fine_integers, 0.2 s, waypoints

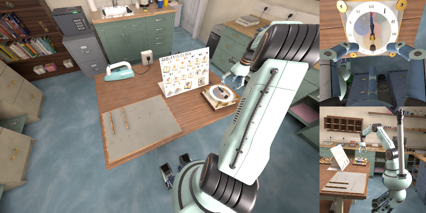R 336 -467 186, 0 0 -100, -59 -80 1, 63, tips 0 -40 144, 34 20 144, -34 20 145. Base. Head -24 55. Camera 41 181 679, 52 -23 -82, -41 -91 0
33598,-46705,18597,29795,-9800,-37,6317,0,-3958,14436,3421,1986,14433,-3441,1962,14467,0,0,0,-4200,9597

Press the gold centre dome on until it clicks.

33012,-46772,20097,29786,-9853,-127,6877,0,-4184,14464,3722,2142,14467,-3739,2115,14515,2,3,1,-4180,9584
